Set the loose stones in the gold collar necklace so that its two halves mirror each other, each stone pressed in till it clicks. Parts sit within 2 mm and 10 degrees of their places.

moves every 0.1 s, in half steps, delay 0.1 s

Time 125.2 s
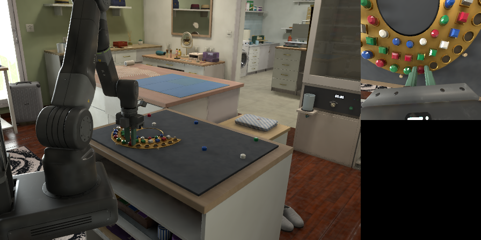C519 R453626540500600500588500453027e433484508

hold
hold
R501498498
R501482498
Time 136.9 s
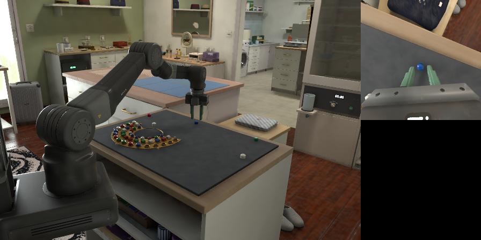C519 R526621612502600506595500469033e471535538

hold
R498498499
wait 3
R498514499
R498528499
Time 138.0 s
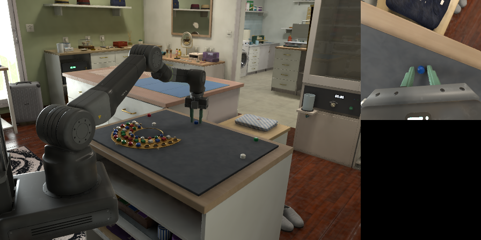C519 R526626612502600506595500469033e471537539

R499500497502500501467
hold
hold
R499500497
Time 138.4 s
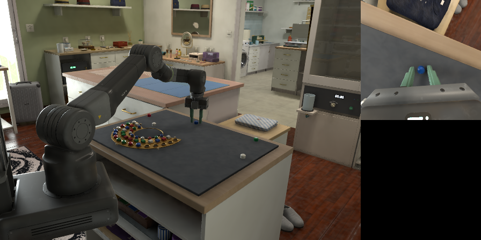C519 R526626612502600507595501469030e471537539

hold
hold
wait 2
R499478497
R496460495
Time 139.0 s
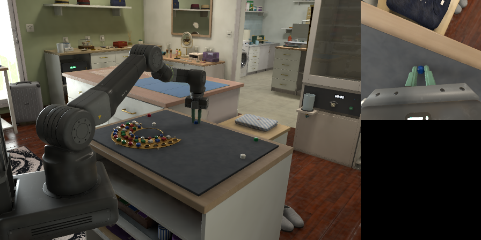C519 R526625612502600507595501469018e471536539

R481462475
R464476451500496500500
R450482429500494500500
R439484416498494499500
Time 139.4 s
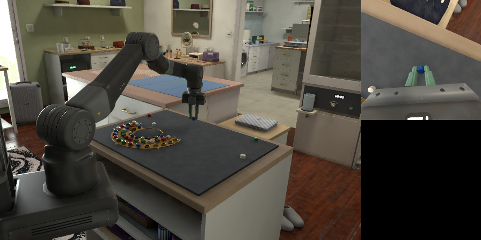C519 R519618603502600507596500472018e467520533

R435486411498494499500
R436490410500496500500
R436494410499496502500
R435496411499494502500
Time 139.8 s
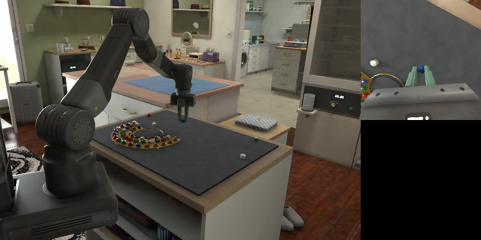C519 R505616583502600507597500475018e459502521

R435498411500494500500
R435500411500494500500
R435504411499494502500
R435508411499496502500
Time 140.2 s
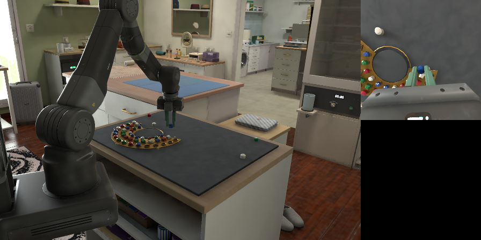C519 R493615567502600508598500479018e453492513

R435510411498496499500
R437510412498494499500
R440512417499494502500
R448516425499496502500
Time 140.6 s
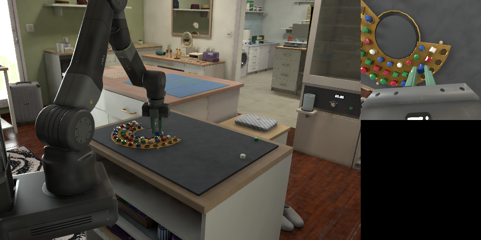C519 R477618546501600507599500483018e445483503

R461514444500496500500
R473512462500496500500
R486508481
hold
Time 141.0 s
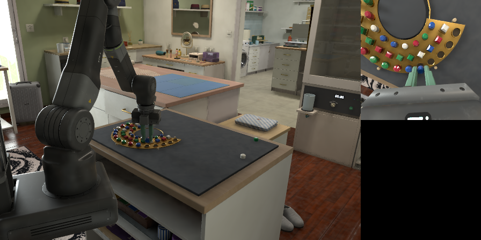C519 R471620537501600507599500486018e442481501

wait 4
R501502498
hold
hold
R500510500
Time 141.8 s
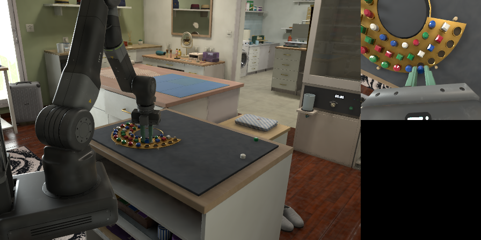C519 R471620537501600507599500486018e442481501

R499518502
R499520502
R498518499
R499516497
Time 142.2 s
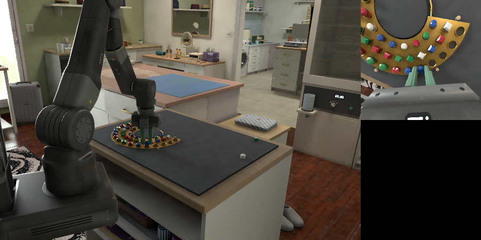C519 R471624538501600507599500486018e443483503

R499516497
R499516497
R499518497
hold
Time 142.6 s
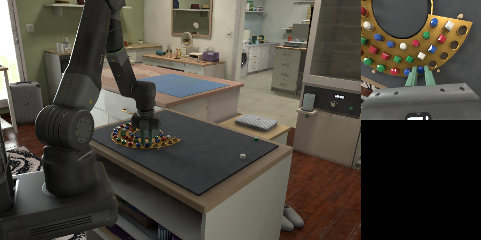C519 R471625537501600507599500486018e444484506

hold
R499510497
R499504497500500500510
R499502497500500500506
hold
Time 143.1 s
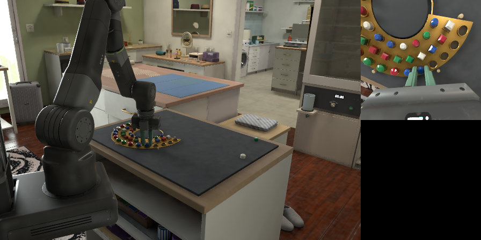C519 R471626537501600507599500486018e444484505

hold
hold
hold
hold
hold
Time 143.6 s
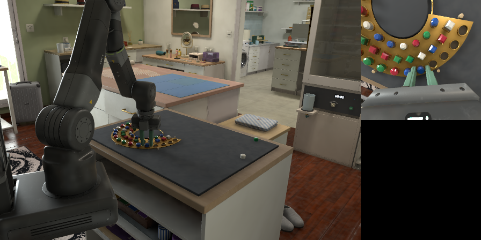C519 R471626537501600507599500486024e444484506

R501498498
R501482498
R501466503
R499466526500502500500
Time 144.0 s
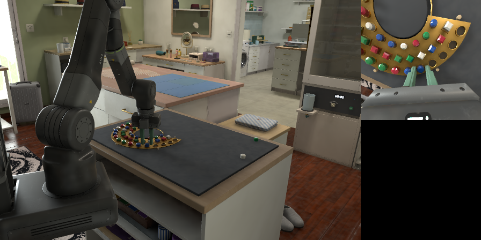C519 R471622538501600507599500486024e443482502

R501478552497504501509
R503484577497506501500
R504486593497508501500
R505490598497508501500
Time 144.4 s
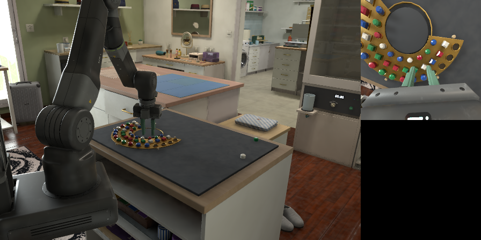C519 R472617554501600505598500481033e441484506

R504494600497506501500
R504500600499506502500
R502504599499508502500
R502510599497508501500
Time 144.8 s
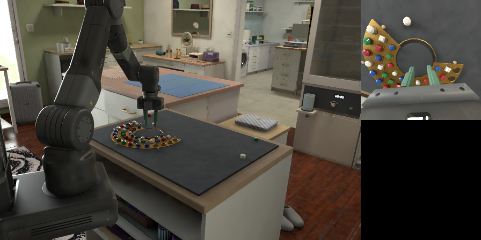C519 R472616573501600503597500477033e441490515

R503514597498506499500
R502518592500506500500
R502518582499506502500
R502516560499506502500
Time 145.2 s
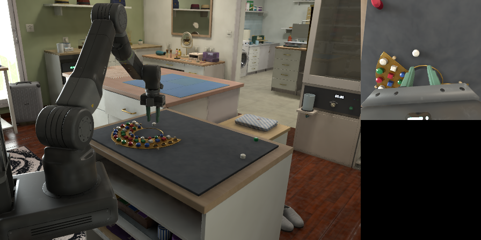C519 R473620597500600500596500471033e442505530

R503514538500506500500
R500508517
hold
hold
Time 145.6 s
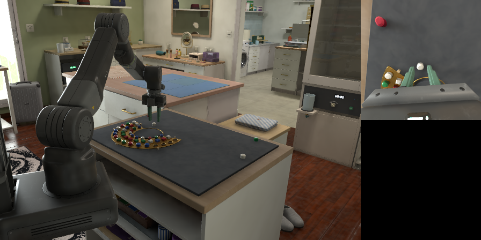C519 R473622602500600500595500469033e442510534

hold
R498514499
R497526501
R498524499
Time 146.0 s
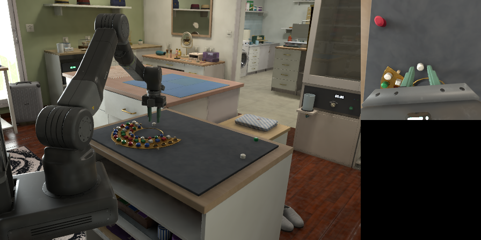C519 R473625603500600500595500469033e442511535

R498512499
R499504497
R499502497
R499502497500500500467
hold
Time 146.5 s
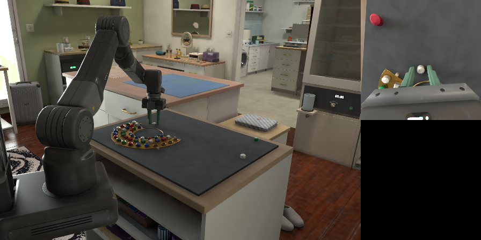C519 R473626603500600500595500469033e442512536

hold
hold
hold
hold
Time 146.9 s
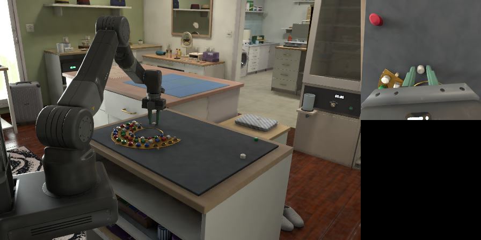C519 R473626603500600500595500469018e442512536

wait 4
R498498496
hold
hold
hold
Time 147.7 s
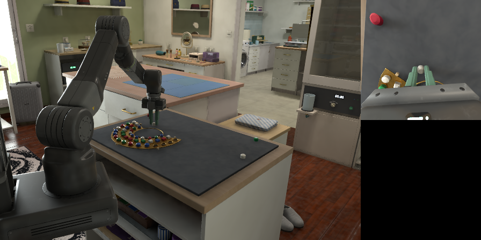C519 R473626602500600500595500469018e442512535

R498478499
R499460494
R501462471500502500500
R505476443500504500500
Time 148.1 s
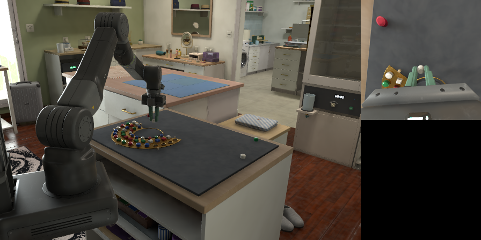C519 R473620600500600500595500468018e442508532

R510480419500506500500
R510482405500508500500
R507486398500508500500
R508492396500506500500
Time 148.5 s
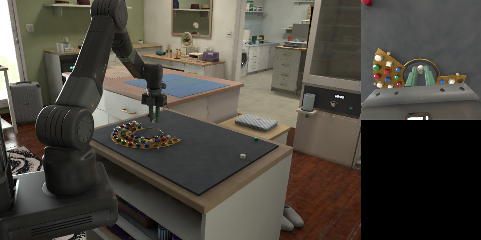C519 R475616581500600500593500463018e443496521

R510496398500506500500
R510502398497508501500
R510506398497508501500
R509510399500506500500
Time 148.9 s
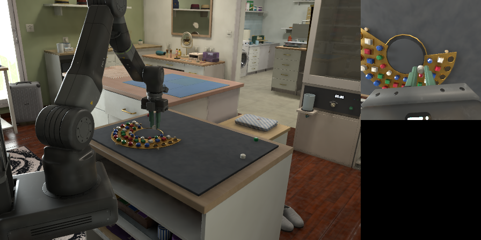C519 R478616559500600500591500458018e444487510

R508514404500506500500
R509518414500506500500
R507518437500506500500
R504514459498506499500
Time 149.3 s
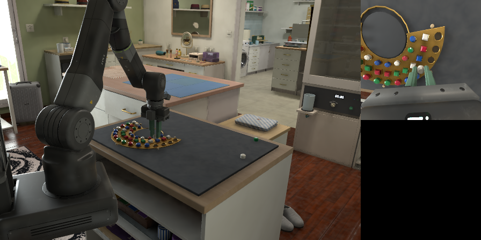C519 R479619541500600501589501454018e447484503

R500508478
hold
hold
hold
R499510502
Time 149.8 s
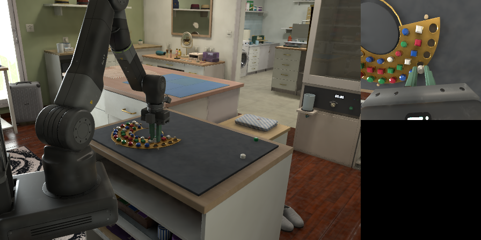C519 R480620538500600500588500453018e447484503

R499520504
R499520502
R500518500
R499516497
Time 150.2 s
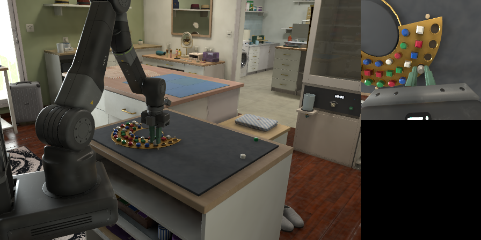C519 R480624539500600500588500453018e448486506

R499516497
R499514497
R498514499
R498514499
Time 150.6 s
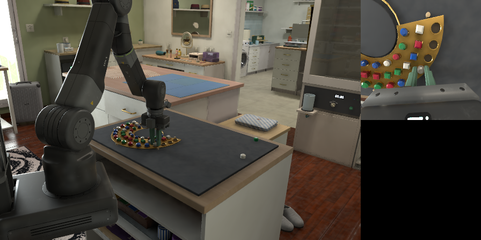C519 R480626539500600500588500453018e449487508

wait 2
R498508499
R498504499502500501510
R498502499502500501506
R498502499500500500500
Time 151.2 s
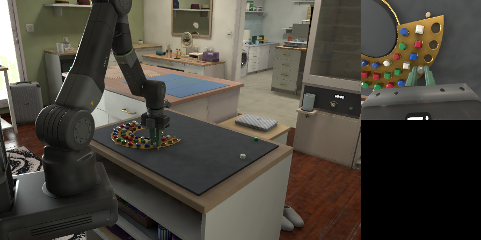C519 R480626539500600500588500453018e449487507

hold
hold
hold
R499498497
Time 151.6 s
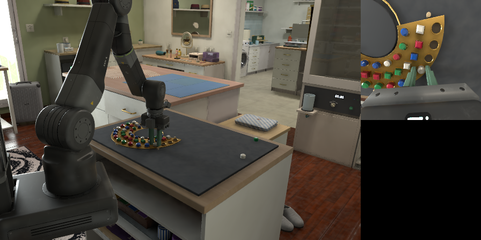C519 R479626539500600500588500453024e449487508

R499482497
R499466502
R496468524500498500500
R492480553503496499509
